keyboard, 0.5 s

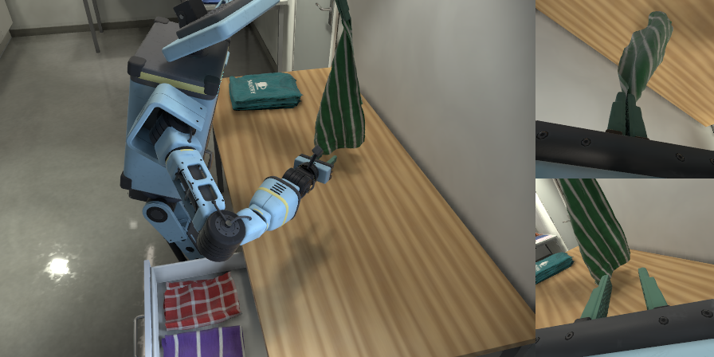R 191 847 1129, 52 18 83, 85 0 -53, 39. L 253 506 1431, 38 93 -2, -50 22 84, 2. Base. Camera 1893, 0 64 77, 100 0 0

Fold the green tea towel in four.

L> x2
